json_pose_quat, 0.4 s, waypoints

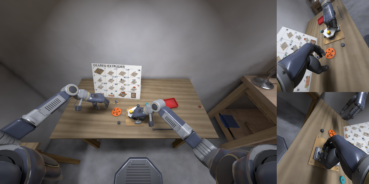R 413 2 48, 0 0 -100, 16 99 0, 3, tips 18 33 107, 19 58 108, 7 43 67, -10 40 60, -21 39 54. L 476 258 128, 0 0 -100, -35 94 0, 37, tips 15 -21 125, 24 -72 126, 6 -72 126, -10 -40 66, -21 -39 60. Base. Head 0 50. Camera 111 1 734, 64 0 -77, 0 -100 0
{"right": {"position": [0.413, 0.002, 0.048], "rotation": [0.001, -0.083, -0.997, 0.000], "gripper": 0.003, "thumb": [0.018, 0.033, 0.107], "index": [0.019, 0.058, 0.108], "middle": [0.007, 0.043, 0.067], "ring": [-0.010, 0.040, 0.060], "little": [-0.021, 0.039, 0.054]}, "left": {"position": [0.476, 0.258, 0.128], "rotation": [0.001, 0.178, -0.984, 0.002], "gripper": 0.037, "thumb": [0.015, -0.021, 0.125], "index": [0.024, -0.072, 0.126], "middle": [0.006, -0.072, 0.126], "ring": [-0.010, -0.040, 0.066], "little": [-0.021, -0.039, 0.060]}, "base": [0.000, 0.000, 0.000], "head": [0.000, 0.873]}

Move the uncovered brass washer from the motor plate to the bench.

{"right": {"position": [0.413, 0.002, 0.052], "gripper": 0.000, "thumb": [0.018, 0.036, 0.105], "index": [0.018, 0.054, 0.106], "middle": [0.007, 0.043, 0.065], "ring": [-0.010, 0.041, 0.058], "little": [-0.021, 0.041, 0.052]}, "left": {"thumb": [0.015, -0.021, 0.124], "index": [0.024, -0.073, 0.126], "middle": [0.006, -0.073, 0.126], "little": [-0.021, -0.039, 0.059]}}
